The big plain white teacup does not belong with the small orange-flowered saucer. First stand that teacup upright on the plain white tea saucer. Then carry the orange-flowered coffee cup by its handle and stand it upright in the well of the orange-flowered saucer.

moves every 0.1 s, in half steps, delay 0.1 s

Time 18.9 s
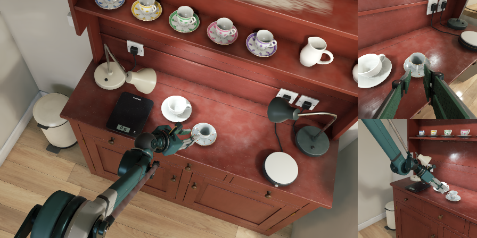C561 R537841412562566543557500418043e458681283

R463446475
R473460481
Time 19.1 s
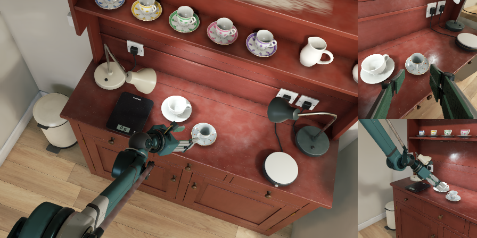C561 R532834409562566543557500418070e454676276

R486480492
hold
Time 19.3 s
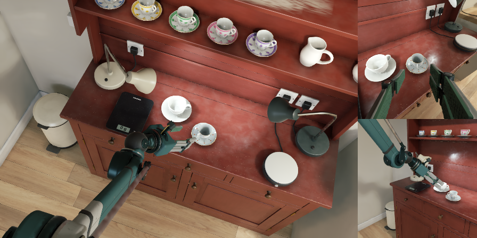C561 R530830407562566543557500418070e451673271

hold
hold
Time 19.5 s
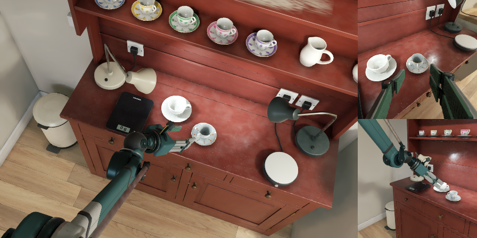C561 R530830407562566543557500418070e451672270

hold
hold
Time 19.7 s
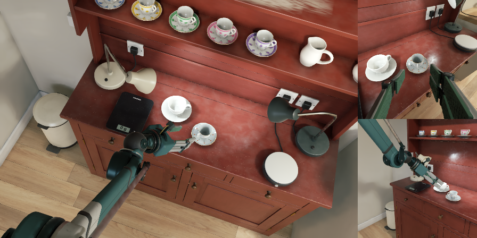C561 R530830407562565543557500418070e451672271

hold
hold
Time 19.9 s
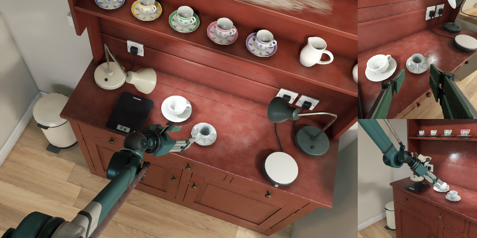C561 R530830407562565543557500418070e451672271

hold
hold
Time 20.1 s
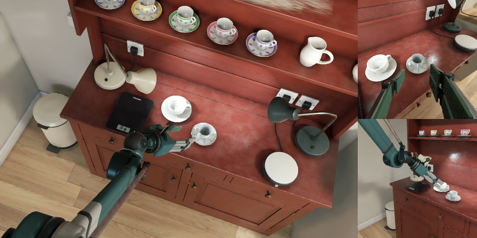C561 R530830407562565543557500418070e451672271

hold
hold
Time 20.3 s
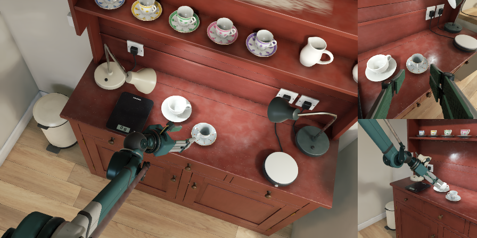C561 R530830407562565543557500418070e451672271

done
